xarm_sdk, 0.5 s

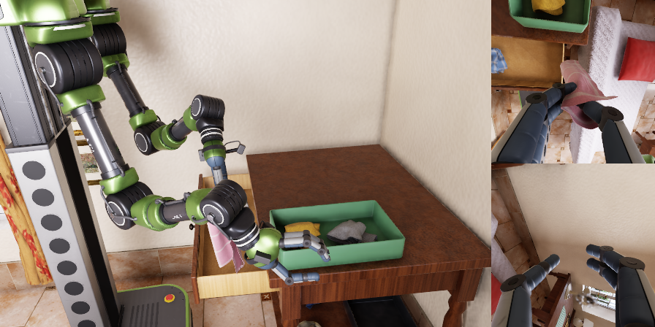R 582 -610 1012, 90 -28 -32, 34 2 94, 40, tips 0 -29 145, 12 28 147, -12 28 146. L 419 -279 1023, 9 -10 -99, -9 -99 10, 0, tips 0 1 143, 12 -3 147, -12 -4 148. Base. Camera 369 -1182 1542, 12 89 -43, 99 -16 -5
right.set_servo_cartesian([582.0, -610.3, 1011.5, 108.9, 6.4, 75.0])
right.set_gripper_position(268)
right.move_thumb(0.0, -29.1, 145.4)
right.move_index(11.5, 27.7, 146.6)
right.move_middle(-11.5, 27.8, 146.5)
left.set_servo_cartesian([418.6, -279.2, 1022.7, 174.5, -5.8, -4.6])
left.set_gripper_position(0)
left.move_thumb(0.0, 1.2, 142.9)
left.move_index(11.5, -3.2, 147.0)
left.move_middle(-11.5, -4.0, 147.7)
base.move(0.0, 0.0, 0.0)

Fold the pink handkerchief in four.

right.set_servo_cartesian([581.9, -610.4, 1011.5, 108.9, 6.4, 75.0])
right.move_thumb(0.0, -29.2, 145.3)
right.move_index(11.5, 27.8, 146.6)
right.move_middle(-11.5, 27.9, 146.4)
left.set_servo_cartesian([418.7, -279.2, 1022.8, 174.4, -5.8, -4.6])
left.move_thumb(0.0, -24.4, 125.3)
left.move_index(11.5, 21.8, 131.2)
left.move_middle(-11.5, 24.2, 130.9)
